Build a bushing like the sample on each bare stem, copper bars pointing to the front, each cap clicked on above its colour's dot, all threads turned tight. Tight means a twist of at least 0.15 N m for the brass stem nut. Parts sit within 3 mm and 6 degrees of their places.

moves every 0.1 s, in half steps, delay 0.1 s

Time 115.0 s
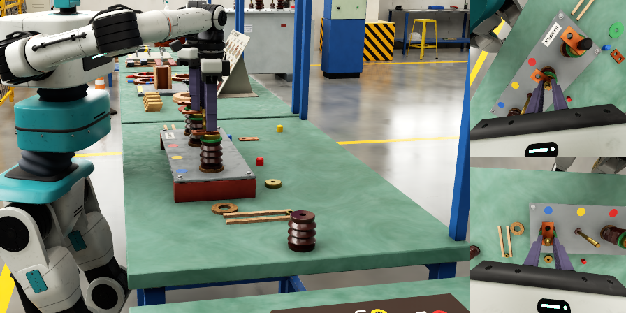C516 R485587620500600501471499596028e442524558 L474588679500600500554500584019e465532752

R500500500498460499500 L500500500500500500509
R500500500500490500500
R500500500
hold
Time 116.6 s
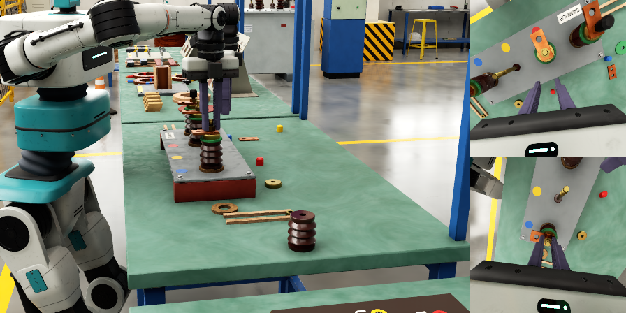C516 R485587620500600500599500513018e440518559 L497592675499600501498499600037e469532744

R499500502500606500500 L564554497499444497500
R502500501500606500500 L563556501499444497500
R502500501500608500500 L561558500499444497500
R502500501500608500500e493478506 L555560500501450498500
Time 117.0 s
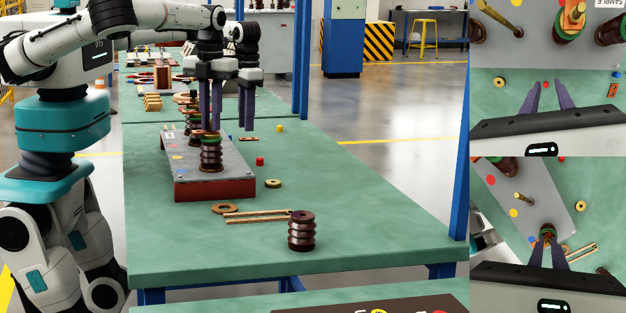C516 R485588620500600500576500436018e439514560 L511604675500600500456500590037e472538739

R502500501500608500500 L543556501500460500500
R502500501500608500500 L530544502499472497500
R502500501500608500500 L517530501499482497500
R502500501500606500500e493476510 L506518501499490497500
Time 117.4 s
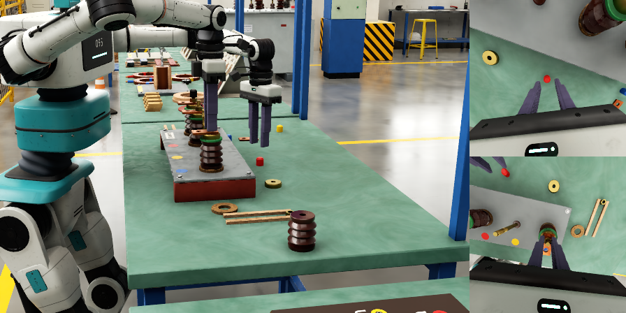C516 R485588620500600500504500400018e438509562 L518614676499600500436499577037e473543735

R502500501500608500500
R502500501500608500500 L500500500500500500500
R503500499500608500500
R503500499500592500500
